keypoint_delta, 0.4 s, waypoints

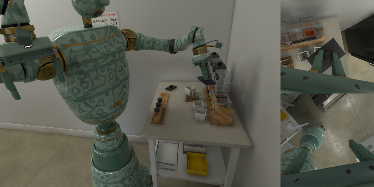R -290 155 410, 0 100 0, -61 0 -79, 110. L 304 326 770, 24 94 -23, -63 -3 -78, 22. Base. Camera 610, -5 45 89, 99 10 0

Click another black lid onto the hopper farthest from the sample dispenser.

R500500500 L537435546494493492476492446 B500500500
